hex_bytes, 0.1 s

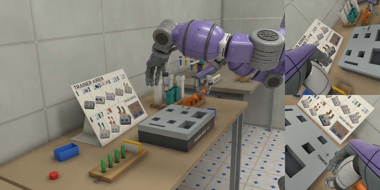R 292 398 1417, 3 100 -4, -97 4 25, 15, tips 15 32 125, 24 62 126, 6 62 126, -10 40 66. L 55 260 1036, 0 100 0, 30 0 -95, 96, tips 15 12 123, 21 -106 124, 4 -106 125, -13 -107 122. Base. Camera 563, -1 27 96, 100 4 0

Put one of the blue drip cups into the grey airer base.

8008008008008008008328007B1801801850801800840800800800800800800800800800800000800800800800800800800800800800800800800800800
